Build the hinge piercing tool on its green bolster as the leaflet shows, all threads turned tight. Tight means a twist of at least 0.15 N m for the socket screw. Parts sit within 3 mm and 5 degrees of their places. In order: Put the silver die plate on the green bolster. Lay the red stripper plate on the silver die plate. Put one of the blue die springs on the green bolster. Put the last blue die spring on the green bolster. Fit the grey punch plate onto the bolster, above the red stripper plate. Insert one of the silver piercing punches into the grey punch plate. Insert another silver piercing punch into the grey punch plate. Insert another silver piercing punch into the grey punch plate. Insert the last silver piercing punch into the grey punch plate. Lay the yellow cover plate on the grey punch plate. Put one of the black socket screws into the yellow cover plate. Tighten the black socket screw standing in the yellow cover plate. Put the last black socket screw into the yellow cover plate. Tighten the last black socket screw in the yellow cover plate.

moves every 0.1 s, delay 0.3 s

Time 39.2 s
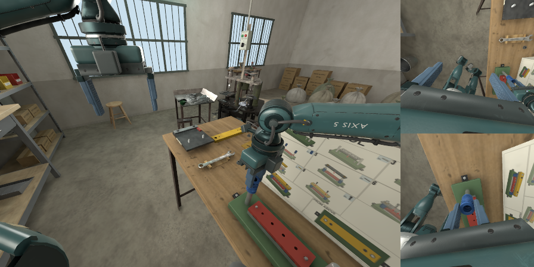C531 R541588318500600500586500551030e604521278 L457531327500600500597500524110e397501289

R499526501
R499518500
R500511500
hold
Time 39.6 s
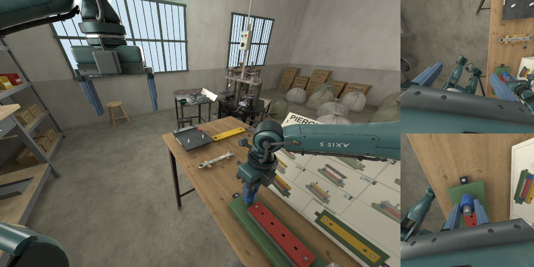C531 R541602318500600500586500551030e603527281 L457531327500600500597500524110e397501289

R500501500
hold
hold
R500500501500500500522
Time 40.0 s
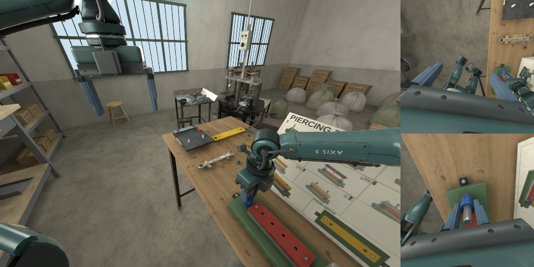C531 R541605318500600500586500551030e603528281 L457532327500600500597500524110e397501289

hold
hold
R500500499
hold
hold
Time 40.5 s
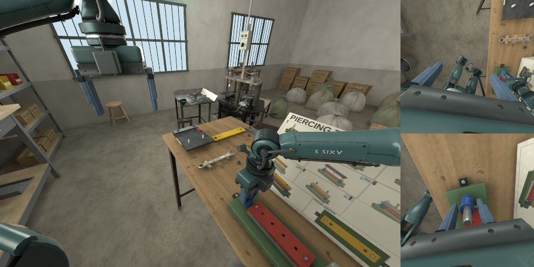C531 R541605318500600500586500551052e603528281 L457532327500600500597500524110e397501289

R500495500
R500486500
R501480498500503500500
R504481494500508500500
